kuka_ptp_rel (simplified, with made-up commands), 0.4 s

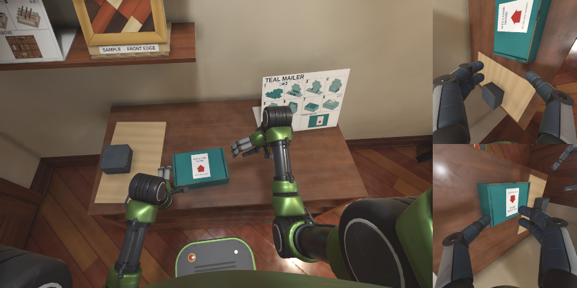R joints 3 3 107 2 -108 -100, 469 -145 206, -6 66 -75, -12 74 66, 47, tips 0 -33 146, 12 31 147, -12 31 147. L joints -18 -24 130 3 -103 19, 389 134 200, 67 -6 -74, -74 -4 -67, 72, tips 0 45 146, 12 -44 147, -12 -43 147. Torso joints 707. Base. Camera 98 -8 956, 49 -6 -87, -11 -99 0

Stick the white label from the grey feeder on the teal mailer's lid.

R: PTP_REL {A1 3.71, A2 -0.85, A3 2.94, A4 1.04, A5 1.00, A6 -3.35}
R: GRIP(100.5)
R: SET_thumb({thumb_x 0.0, thumb_y -16.1, thumb_z -0.6})
R: SET_index({index_x 0.0, index_y 16.5, index_z -0.7})
R: SET_middle({middle_x 0.0, middle_y 16.3, middle_z -0.7})
L: PTP_REL {A1 5.52, A2 -0.60, A3 2.46, A4 0.36, A5 -2.19, A6 -5.30}
L: GRIP(99.5)
L: SET_thumb({thumb_x 0.0, thumb_y 3.9, thumb_z 0.1})
L: SET_index({index_x 0.0, index_y -3.9, index_z 0.0})
L: SET_middle({middle_x 0.0, middle_y -4.0, middle_z 0.1})
